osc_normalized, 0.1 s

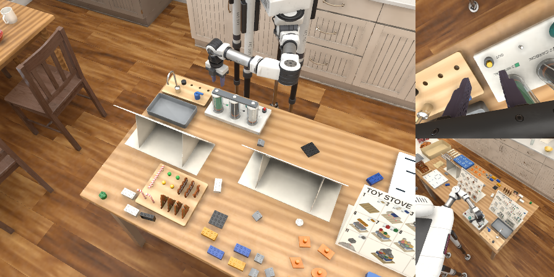R 322 -376 975, 1 1 -100, 80 60 1, 46. Base. Camera 1521 -589 2249, -56 6 -82, 21 97 -8

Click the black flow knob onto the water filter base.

[-0.102, -0.115, 0.000, 0.005, -0.001, -0.052, 0.17, 0.000, 0.000, 0.000]
